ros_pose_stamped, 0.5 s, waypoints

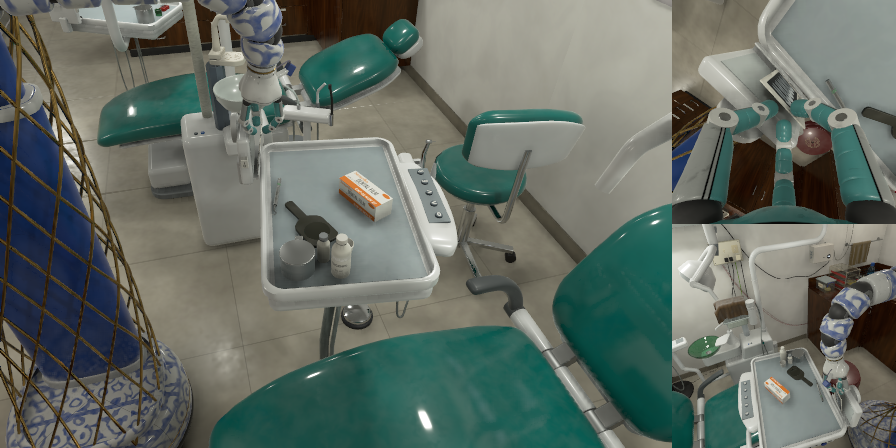R 27 626 134, -21 -9 -97, 97 8 -22, 16, tips 0 -16 146, 14 8 147, -13 8 147. Camera 1016 513 717, -71 22 -67, 28 96 2
pose: {position: {x: 0.0271, y: 0.6257, z: 0.1337}, orientation: {x: -0.671, y: -0.732, z: 0.106, w: 0.049}}
gripper: {position: 0.0158}
thumb: {thumb_x: 0.0000, thumb_y: -0.0158, thumb_z: 0.1465}
index: {index_x: 0.0143, index_y: 0.0084, index_z: 0.1466}
middle: {middle_x: -0.0134, middle_y: 0.0076, middle_z: 0.1466}

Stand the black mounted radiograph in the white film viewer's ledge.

pose: {position: {x: 0.0312, y: 0.6268, z: 0.1378}, orientation: {x: -0.782, y: -0.586, z: 0.189, w: 0.093}}
gripper: {position: 0.0161}
thumb: {thumb_x: 0.0000, thumb_y: -0.0157, thumb_z: 0.1469}
index: {index_x: 0.0134, index_y: 0.0085, index_z: 0.1466}
middle: {middle_x: -0.0138, middle_y: 0.0077, middle_z: 0.1467}
